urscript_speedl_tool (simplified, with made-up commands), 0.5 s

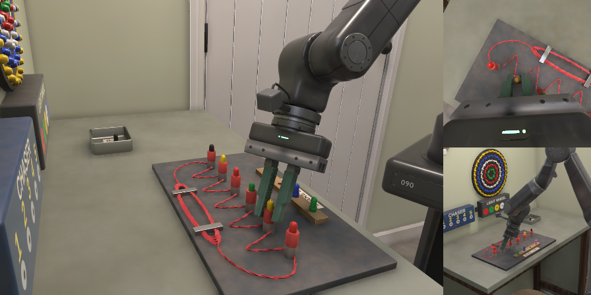R 79 271 458, -24 91 -35, -83 0 56, 16. Base. Camera 318, 1 36 93, 100 -3 0

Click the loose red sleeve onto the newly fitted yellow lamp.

speedl(in_tool([-0.001, -0.001, 0.003, 0.00, 0.00, 0.00]), a=5)
rq_move(181)
set_base([0.000, 0.000, 0.000])
